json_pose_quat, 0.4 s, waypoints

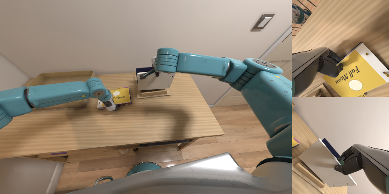R 551 -158 212, 23 -18 -96, 97 -5 24, 0, tips 16 39 124, 22 53 125, 4 53 125. L 544 118 40, 75 -9 -65, 66 14 74, 2, tips 18 -55 115, 22 -71 128, 5 -73 126. Base. Head -11 52. Camera 146 -15 547, 61 -12 -79, -20 -98 0
{"right": {"position": [0.551, -0.158, 0.212], "rotation": [0.144, 0.723, 0.675, 0.021], "gripper": 0.000, "thumb": [0.016, 0.039, 0.124], "index": [0.022, 0.053, 0.125], "middle": [0.004, 0.053, 0.125]}, "left": {"position": [0.544, 0.118, 0.040], "rotation": [0.340, 0.610, 0.675, 0.240], "gripper": 0.002, "thumb": [0.018, -0.055, 0.115], "index": [0.022, -0.071, 0.128], "middle": [0.005, -0.073, 0.126]}, "base": [0.000, 0.000, 0.000], "head": [-0.200, 0.903]}

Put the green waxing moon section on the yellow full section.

{"right": {"position": [0.539, -0.157, 0.299], "rotation": [0.144, 0.717, 0.682, 0.021], "thumb": [0.018, 0.059, 0.116], "index": [0.020, 0.041, 0.119], "middle": [0.004, 0.045, 0.122]}, "left": {"position": [0.519, 0.117, 0.042], "rotation": [0.339, 0.610, 0.675, 0.239], "gripper": 0.033, "thumb": [0.016, -0.028, 0.123], "index": [0.021, -0.077, 0.125], "middle": [0.005, -0.080, 0.125]}}
